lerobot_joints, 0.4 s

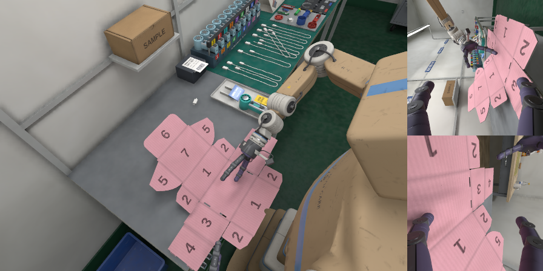R joints 80 39 -112 117 -7 -6 69, 347 -3 880, 15 85 -50, 8 50 86, 126, tips 0 -74 146, 0 74 147. L joints 27 86 -90 120 24 43 44, 252 229 920, 34 -94 -4, -1 4 -100, 126, tips 0 75 146, 0 -74 147. Torso joints 461. Base. Camera 179 316 1644, 37 -45 -81, -82 -56 -7
{"right_j1.pos": 79.6, "right_j2.pos": 39.1, "right_j3.pos": -111.6, "right_j4.pos": 116.6, "right_j5.pos": -7.2, "right_j6.pos": -6.2, "right_j7.pos": 68.9, "right_grip.pos": 100, "right_thumb_x.pos": 0.0, "right_thumb_y.pos": -74.2, "right_thumb_z.pos": 145.9, "right_index_x.pos": 0.0, "right_index_y.pos": 73.7, "right_index_z.pos": 146.7, "left_j1.pos": 27.0, "left_j2.pos": 86.4, "left_j3.pos": -90.4, "left_j4.pos": 119.7, "left_j5.pos": 23.9, "left_j6.pos": 43.3, "left_j7.pos": 43.6, "left_grip.pos": 100, "left_thumb_x.pos": 0.0, "left_thumb_y.pos": 74.9, "left_thumb_z.pos": 146.3, "left_index_x.pos": 0.0, "left_index_y.pos": -74.0, "left_index_z.pos": 146.6, "t1.pos": 460.9, "forward.pos": 0.0, "left.pos": 0.0, "turn_left.pos": 0.0}

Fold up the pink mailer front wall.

{"right_j1.pos": 78.2, "right_j2.pos": 39.2, "right_j3.pos": -112.0, "right_j4.pos": 115.7, "right_j5.pos": -6.2, "right_j6.pos": -5.8, "right_j7.pos": 67.4, "right_grip.pos": 100, "right_thumb_x.pos": 0.0, "right_thumb_y.pos": -93.1, "right_thumb_z.pos": 136.4, "right_index_x.pos": 0.0, "right_index_y.pos": 73.6, "right_index_z.pos": 146.8, "left_j1.pos": 17.8, "left_j2.pos": 77.4, "left_j3.pos": -96.7, "left_j4.pos": 118.4, "left_j5.pos": 29.7, "left_j6.pos": 39.3, "left_j7.pos": 31.0, "left_grip.pos": 100, "left_thumb_x.pos": 0.0, "left_thumb_y.pos": 74.8, "left_thumb_z.pos": 146.4, "left_index_x.pos": 0.0, "left_index_y.pos": -74.1, "left_index_z.pos": 146.5, "t1.pos": 460.5, "forward.pos": 0.1, "left.pos": 0.0, "turn_left.pos": 0.0}
